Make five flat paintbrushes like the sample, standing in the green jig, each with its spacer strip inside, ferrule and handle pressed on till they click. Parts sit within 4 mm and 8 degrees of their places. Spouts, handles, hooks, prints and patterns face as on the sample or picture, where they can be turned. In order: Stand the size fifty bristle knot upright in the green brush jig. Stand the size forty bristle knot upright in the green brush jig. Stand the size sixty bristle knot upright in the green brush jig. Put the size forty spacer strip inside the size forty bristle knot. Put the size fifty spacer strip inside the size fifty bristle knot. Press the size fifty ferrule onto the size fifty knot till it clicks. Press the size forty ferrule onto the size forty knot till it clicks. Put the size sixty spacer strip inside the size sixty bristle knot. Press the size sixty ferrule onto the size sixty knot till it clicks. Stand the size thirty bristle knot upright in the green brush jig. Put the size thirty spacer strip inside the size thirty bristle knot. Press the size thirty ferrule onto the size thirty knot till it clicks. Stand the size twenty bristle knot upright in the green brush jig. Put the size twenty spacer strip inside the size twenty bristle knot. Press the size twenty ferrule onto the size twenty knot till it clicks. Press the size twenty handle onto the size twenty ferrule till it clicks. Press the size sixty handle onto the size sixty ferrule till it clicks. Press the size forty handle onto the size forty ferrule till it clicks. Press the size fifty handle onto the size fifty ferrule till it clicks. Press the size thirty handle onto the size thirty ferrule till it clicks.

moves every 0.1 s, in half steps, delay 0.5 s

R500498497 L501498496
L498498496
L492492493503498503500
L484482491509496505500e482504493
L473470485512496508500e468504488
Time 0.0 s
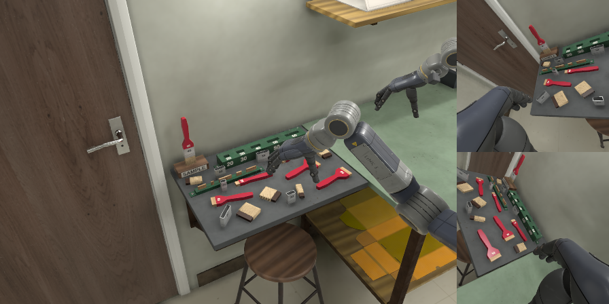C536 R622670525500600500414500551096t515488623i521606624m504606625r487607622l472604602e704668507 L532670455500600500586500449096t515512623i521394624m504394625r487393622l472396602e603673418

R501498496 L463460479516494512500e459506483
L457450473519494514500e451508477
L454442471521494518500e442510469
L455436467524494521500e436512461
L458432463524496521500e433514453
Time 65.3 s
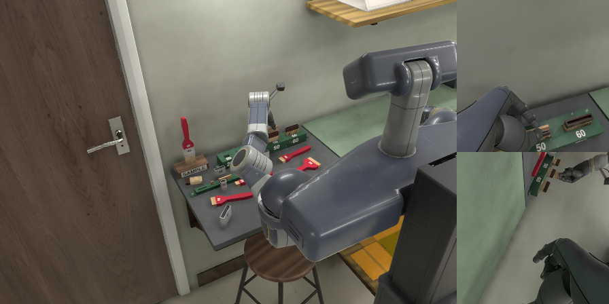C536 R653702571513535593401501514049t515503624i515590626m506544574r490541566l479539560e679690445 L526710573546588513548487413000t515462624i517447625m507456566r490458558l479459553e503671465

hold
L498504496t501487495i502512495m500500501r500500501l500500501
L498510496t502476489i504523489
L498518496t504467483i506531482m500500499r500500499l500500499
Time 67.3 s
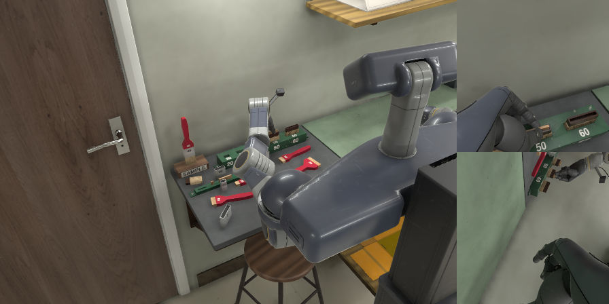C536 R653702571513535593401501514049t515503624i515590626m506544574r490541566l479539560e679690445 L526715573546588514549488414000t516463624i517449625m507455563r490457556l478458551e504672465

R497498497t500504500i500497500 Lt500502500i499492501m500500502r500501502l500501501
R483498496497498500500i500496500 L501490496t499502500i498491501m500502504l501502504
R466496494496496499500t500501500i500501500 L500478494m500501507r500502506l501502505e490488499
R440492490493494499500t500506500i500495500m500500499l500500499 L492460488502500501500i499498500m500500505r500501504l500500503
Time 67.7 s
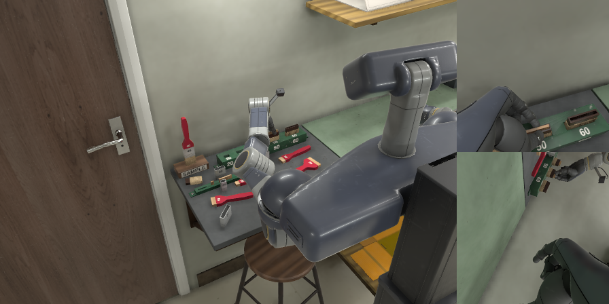C536 R653702570513535593401501514049t515503624i515590626m506544574r490541566l479539560e679690445 L526716573546588513549487414001t516467624i517447624m507455563r490457556l478458551e504672465

R415490485489492498500t500501500i500498500m499500500l501500500e520458523 L480448477503500505500m499499504l500500503
R402490485486490498500t500507500i500493500m500500499r500500499l500500499e523444535 L466446457504502511500m499500502r500500502
R397492485486490498500t500499500i500501500m500500501r500499500l500500501e518442547 L452452440504504514500m500500502
R395494484486490498500e511442557 L441462428504504517500m500500502r500500502l501500501
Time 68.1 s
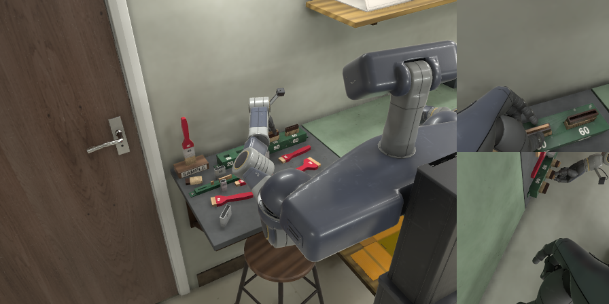C536 R650702570512536592401501513045t515506624i515587626m506544574r490541566l479539560e679690445 L526715573546588513549487414006t516469624i516438625m507456566r490458558l478460554e504673465

R395496484484488500500r500500501e505444562 L437468422504504520500m500500502r500500502l501500501
R397498485484488500500e494446571 L436476421504504520500r500500502
R397498485486490498500 L434480420504504520500m500500501l500501501
R395498484486490498500m500500499 L433484419504504520500r500500501
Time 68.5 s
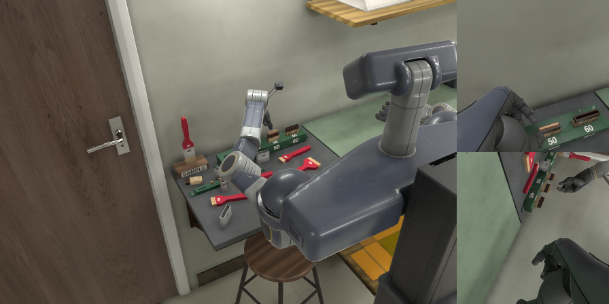C536 R632701568507545589400504506038t515510625i515583626m506544574r490540565l479539559e683681450 L520704567540590515549492413007t515469624i515437625m506456571r490459563l478460558e494673462

R395500484484490500500e465474578 L432486420504504520500
R397502485484490500500e456480578 L432490420503506518500
R398504484486490498500e449484578 L433492419503506518500
R397504485486488498500e447486573 L434496420506504518500
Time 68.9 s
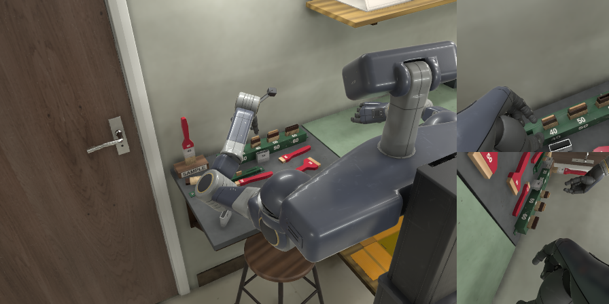C536 R608701565500555584400505497042t515508625i515586626m506544575r490540566l479539560e684668464 L505698550527595518547503412007t515469624i515437625m506456573r490459565l479460559e478679451

R397504485484488500500e439490571 L434498420506504518500
R397506485484490500500e431492568 L433498419504504520500
R398508484487490500500 L434500420504504520500
R400512485487490500500 L436504424503502518500e491522416
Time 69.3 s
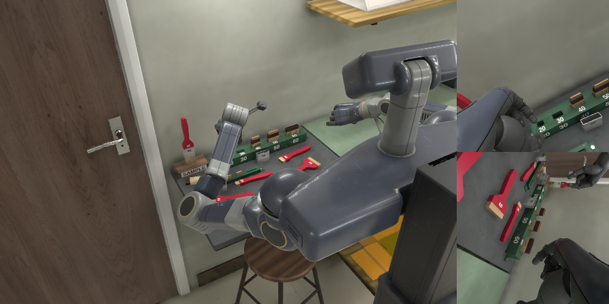C536 R585702561495564576401506488043t515507624i515586626m506544574r490540566l479539560e677661481 L490695533514597521543513411007t515469624i515437625m506456574r490459566l478461559e467684436

R398514486486490498500 L444504430504502517500e497518421
R398516486486488498500 L458504448502502513500
R400520485484488500500 L473504467502502507500
R404526486484490500500e406518530 L489502485
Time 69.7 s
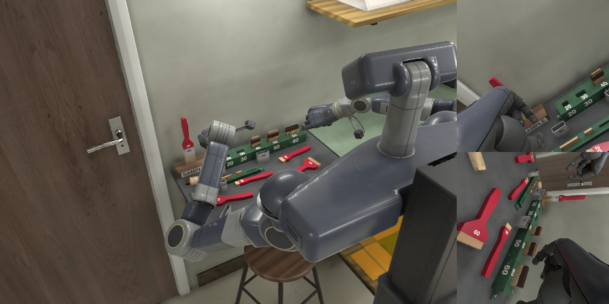C536 R561704558489573568402505479043t515507624i515586626m506544574r490540566l479539560e663658497 L475695515500597525538523410007t515469624i515437625m506456574r490459566l478461559e460690417

R408530487487490500500e407516523
R424534490490490499500e417522513 L501498498499500502500
R441538492492494501500 L501498498
R468530494494496500500
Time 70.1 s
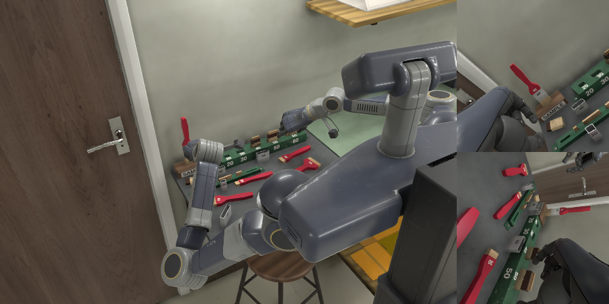C536 R538708555485580558404503471043t515507624i515586626m506544574r490540566l479539560e645659508 L463696502489595528533530411007t515469624i515437625m506456574r490459566l478461559e460695400

R490520497
hold
hold
hold
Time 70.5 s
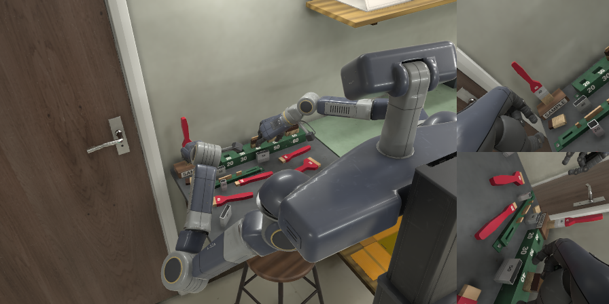C536 R519716553482586548407501464043t515507624i515586626m506544574r490540566l479539560e625663513 L462696501489595528533530410007t515469624i515437625m506456574r490459566l478461559e460696398

hold
hold
hold
L503498500
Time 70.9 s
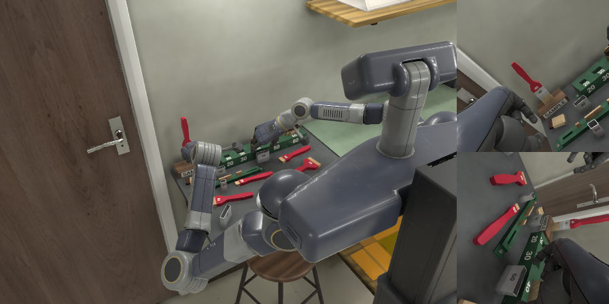C536 R516720552481587546407500463043t515507624i515586626m506544574r490540566l479539560e620667513 L462696501489595528533530410007t515469624i515437625m506456574r490459566l478461559e460696398

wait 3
R503504500
R503508500
R503516497
R503522497
R501524498
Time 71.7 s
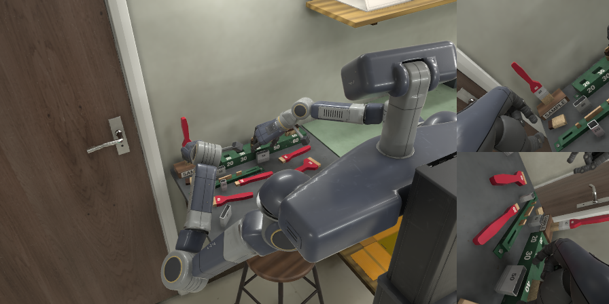C536 R516720552481587546407500463043t515507624i515586626m506544574r490540566l479539560e620667513 L462696501489595528533530410007t515469624i515437625m506456574r490459566l478461559e460696398

R501522498t500503500i500497500
R501516498t500504500i500496500
R503508500t500504500
Rt500504500i500496500
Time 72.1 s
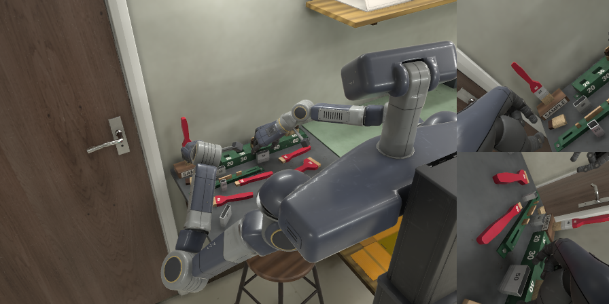C536 R516723552481587546407500463043t515507624i515586626m506544574r490540566l479539560e620668513 L462696501489595528533530410007t515469624i515437625m506456574r490459566l478461559e460696398

R503500497t500503500i500496500
Rt500503500i500495500
Rt500503500i500495500
R501498498t500504500i500495500
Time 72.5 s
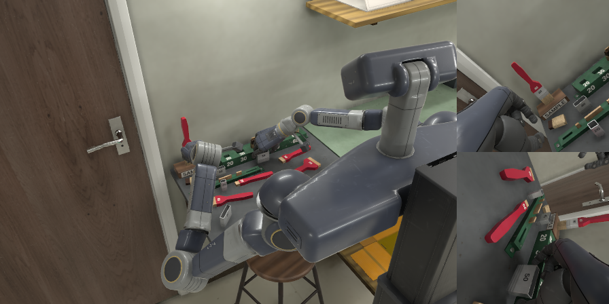C536 R516727552481587546407500463038t515510624i515583626m506544574r490540566l479539560e620672512 L462696501489595528533530410007t515469624i515437625m506456574r490459566l478461559e460696398

Rt501505499i501494499r500500499l500500499
R501496498t501512499i501488498m500500497r500500497l501500497
R501490498t501518497i502483496
R501478498i502484497m500500497r500500497l501500497e499484504
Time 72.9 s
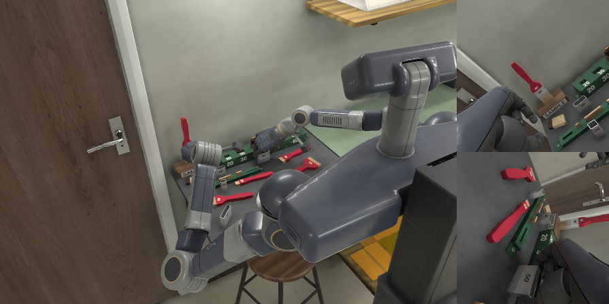C536 R516727552481587546407500463033t515513624i515578626m506544574r490540566l479539560e620672512 L462696501489595528533530410007t515469624i515437625m506456574r490459566l478461559e460696398

R503458503t501519497i502482497m500500497r500500497l501500497e503474505
R506438508m500500497r500500497e502470507
R514424517500496500500m500500497r500500497l500500498e505468507
R521418531500494500500e503468505
R529428549500494500500m500500497r500500497l500500498e500476503
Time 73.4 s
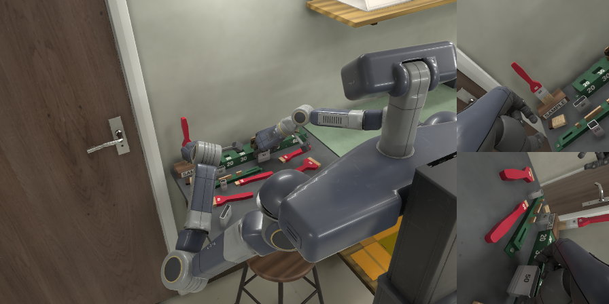C536 R516726552481587546407500463030t515515624i515576625m506544571r490540564l479539557e620672512 L462696501489595528533530410007t515469624i515437625m506456574r490459566l478461559e460696398

R536444560500494500500e493486502
R537472561500496500500m500500497r499501498l500501498e487494502
R531498553500496500500e484502500
R519510533
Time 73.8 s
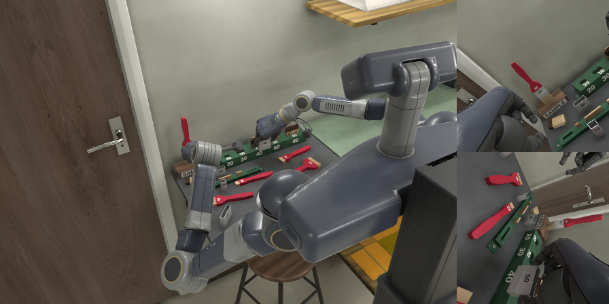C536 R518712556481587546408500461030t515515624i515576625m506544568r491540560l479539554e621665513 L462696501489595528533530410007t515469624i515437625m506456574r490459566l478461559e460696398

R510514513m500501499r500502499l500501499
R504508501
hold
hold
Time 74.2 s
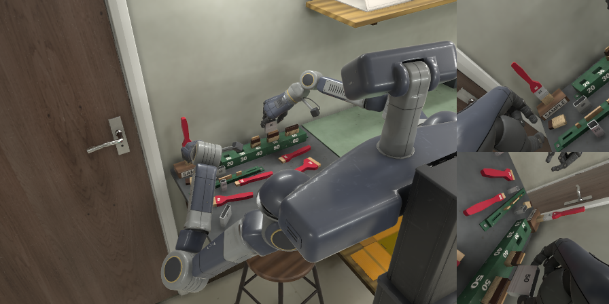C536 R525703569479587545410500457030t515515624i515576625m506544564r490540557l479540552e621661514 L462696501489595528533530410007t515469624i515437625m506456574r490459566l478461559e460696398

hold
R503502500502502501500
R504504501
R503512500502500501500
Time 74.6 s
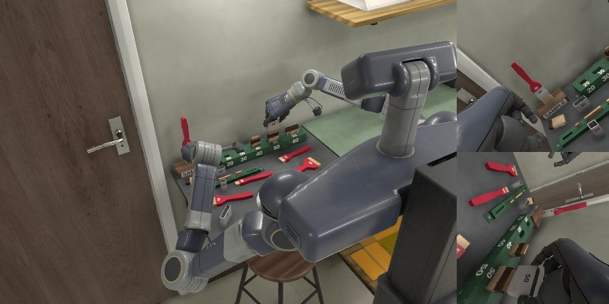C536 R527705572478587545410500456031t515515624i515576625m506545563r490542556l478541551e619662514 L462696501489595528533530410007t515469624i515437625m506456574r490459566l478461559e460696398

R501518498502500501500
R501518498
R501514498
R501512498
R503514497
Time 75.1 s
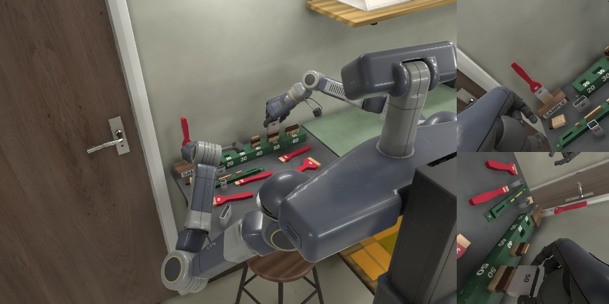C536 R527706572478586546410500457031t515515624i515576625m506545563r490542556l478541551e620663514 L462696501489595528533530410007t515469624i515437625m506456574r490459566l478461559e460696398

R501514496
R500512497
R501506498
R501502498
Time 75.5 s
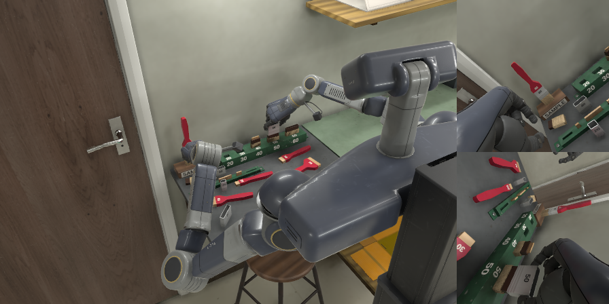C536 R527710572478586546410500457031t515515624i515576625m506545563r490542556l478541551e620666513 L462696501489595528533530410007t515469624i515437625m506456574r490459566l478461559e460696398

hold
hold
R501506498t503528494i503473493
R503514497t504536490i504466489r500501500
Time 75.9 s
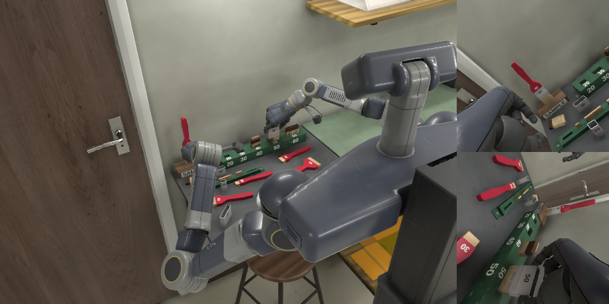C536 R527713572478586546410500457031t515515624i515576625m506545563r490542556l478541551e619667513 L462696501489595528533530410007t515469624i515437625m506456574r490459566l478461559e460696398

R503524497i505465488
R503532500t506537489i506464488
R503538500l500501500
R503540500t506537490
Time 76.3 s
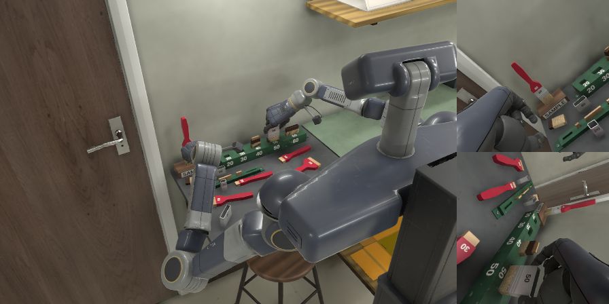C536 R527713572478586546410500457030t514515624i515576625m506545563r490542556l478541551e619668513 L462696501489595528533530410007t515469624i515437625m506456574r490459566l478461559e460696398

Re493508499
hold
hold
hold
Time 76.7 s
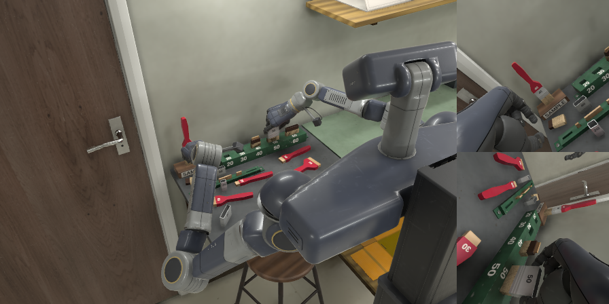C536 R527714572477585547409499458029t512516624i513576625m506545563r490543556l478541551e619669513 L462696501488595528533530410007t515469624i515437625m506456574r490459566l478461559e460696398

R503528500
R503520500t506528494i505472493
R503512500t501510499i501490499
R503504500t499499500i500501500
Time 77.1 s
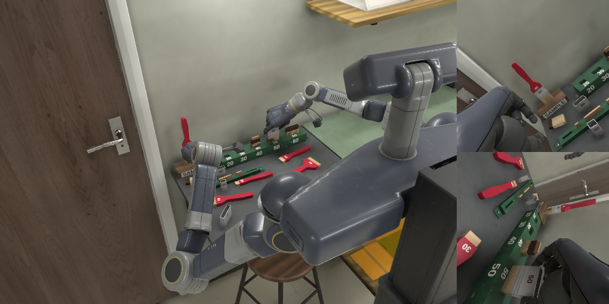C536 R527714572477585548409499458029t510516624i514575625m506545563r490543556l478542551e619669513 L462696501489595528533530410007t515469624i515437625m506456574r490459566l478461559e460696399

R503504500t499498500i500502500
Rt499497500i500503500
Rt500496500i500503500
Rt503496500i501504500m500499505r500499502l501498502
Rt503499500m500498507r500497504l500499503
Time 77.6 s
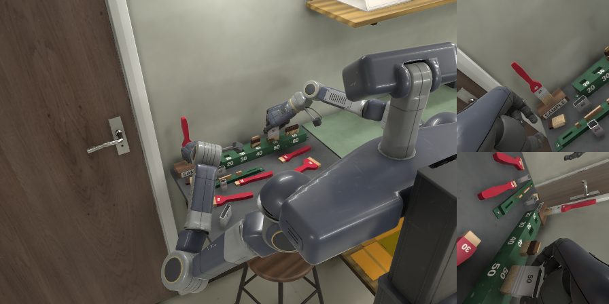C536 R527714572477585547409499458030t511515624i514576625m506545563r490543556l478542551e619668513 L462696501489595528533530410007t515469624i515437625m506456574r490459566l478461559e460696399

Rt503500500i501501500m500499507r500498506l501498505
Rt502501500m500500506r500499503l500499503
Rr500500502l501498503
R500492497t501497500i500504500r500500502l501499503 L505498504500500497500t500506500i500495500
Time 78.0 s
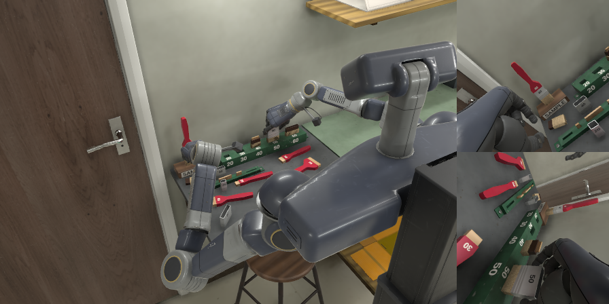C536 R527715573478586546410500457036t510512624i513580625m506545563r490543556l478542551e619668513 L462696501489595527533530410007t515469624i515437625m506456574r490459566l478461559e460696398

R500484497m500500501 L508496518500498494500
R503472497499502502500r500500502 L516496540495498490500
R508460497497506503500r500500502l500500501 L525502563490496484500m500501501
R515456495496514505500e524478502 L530512579490494478500
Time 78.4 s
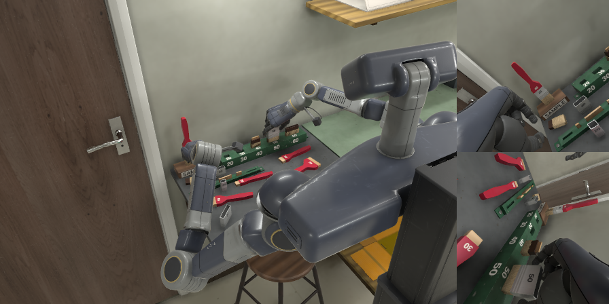C536 R527715572478586546410500457037t514510624i515582625m506543571r490541562l479540556e619668513 L462696501489595528533530410007t515469624i515437625m506456574r490459566l478461559e460696398

R521460491493524508500e541476498 L532528583491494477500
R527466487491530511500r500500501 L530546576491494477500
R530472484490532512500 L526564565490494475500
R531476482490532512500 L518572550491494477500e523506538
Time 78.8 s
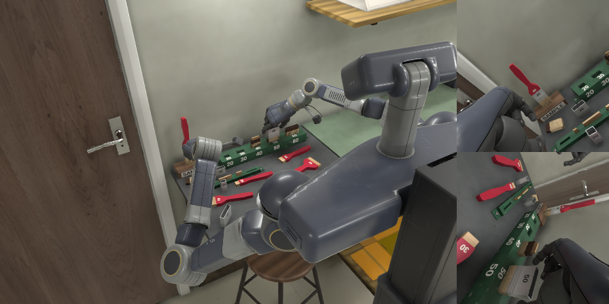C536 R527711572478586546409499458042t514508624i514586625m506543574r490540564l479539558e620667513 L464696506493596526535527410015t515475624i515433625m506456574r490459566l478461559e459694404

R534478482488532511500 L511574533494496482500e519510521
R535480480488534511500 L506560518496498489500
R537484482490534512500 L502536507
R537486482490532512500e541470486 L500518500
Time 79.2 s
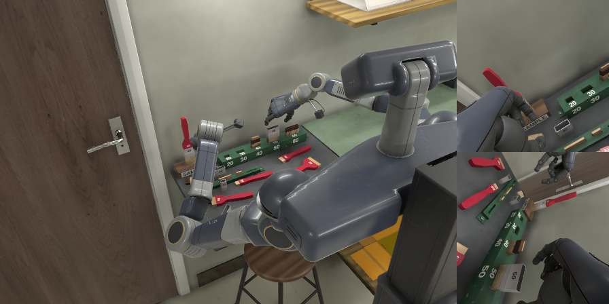C536 R531703571481587545404492474043t515507624i514586625m506543574r490540566l479539559e629662513 L471702523509598517542512410015t515475624i515432625m506457575r490459566l478461559e461689421

R537488482488532511500e537470484
R537490482487534512500e534474485
R537492482488534514500e533482483
R538494480488534511500
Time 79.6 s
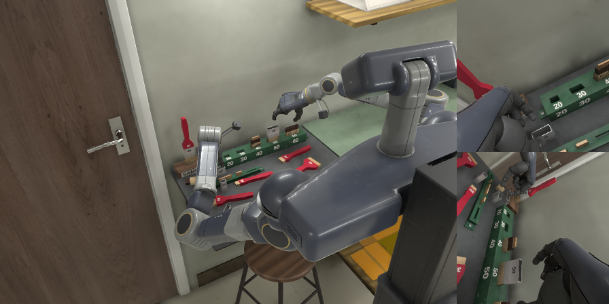C536 R539698567484589542402483500043t515507624i514586625m506543574r490540566l479539559e641658510 L475717532523597512545500411015t515475624i515432625m506457575r490459566l478461559e466691427

R538494480488534511500
R538496480490534512500
R538498480490534512500
R540498481488532511500
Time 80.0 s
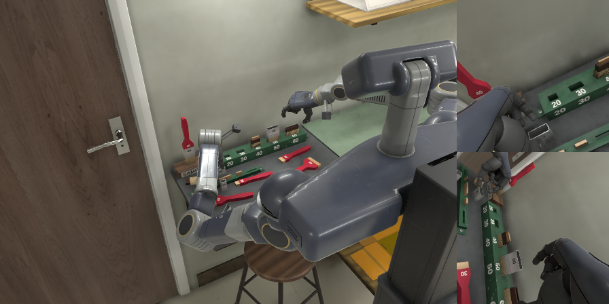C536 R547696563486591538407475526043t515507624i514586625m506543574r490540566l479539559e650651506 L475720532523597512546500411015t515475624i515432625m506457575r490459566l478461559e466692427

R540500481488532511500e520520483
R537502482488532511500e520522483
R536504483490532512500e517524483
R529504485492526509500
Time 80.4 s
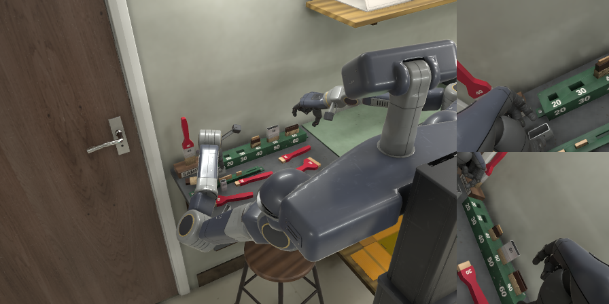C536 R556695559487593534420470551043t515507624i514586625m506543574r490540566l479539559e658652501 L474720532523597512546500411015t515475624i515432625m506457575r490459566l478461559e466692427

R520502489493518505500
R511500494496510502500
R504500495
hold
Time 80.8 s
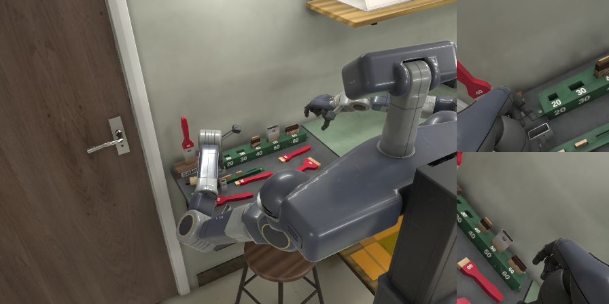C536 R565695555486595529438469572043t515507624i514586625m506543574r490540566l479539559e664657497 L475720532523597512546500411015t515475624i515432625m506457575r490459566l478461559e466692427

hold
hold
hold
R500500497
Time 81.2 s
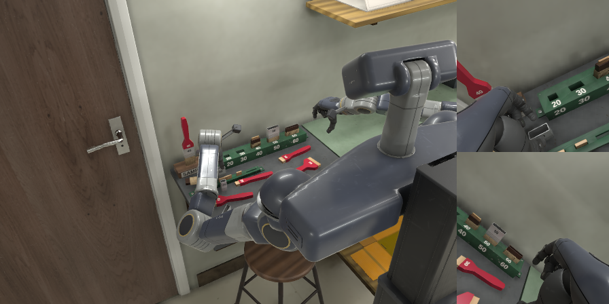C536 R570696553486595526451470582043t515507624i514586625m506543574r490540566l479539559e666660494 L475720532523597512546500411015t515475624i515432625m506457575r490459566l478461559e466692427

R497500497
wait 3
L500502497
L498508496
L498516496498498499500
